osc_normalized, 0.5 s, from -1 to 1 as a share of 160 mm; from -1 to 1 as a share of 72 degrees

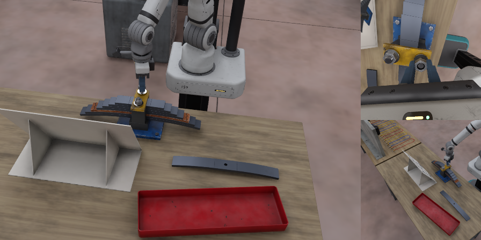R 378 -193 167, -1 0 -100, -97 -24 0, 24. Base. Camera 1531 17 1059, -74 -4 -67, -10 99 6

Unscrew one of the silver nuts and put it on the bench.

[0.046, 0.024, 0.234, 0.000, 0.000, -0.043, 1.00, 0.000, 0.000, 0.000]
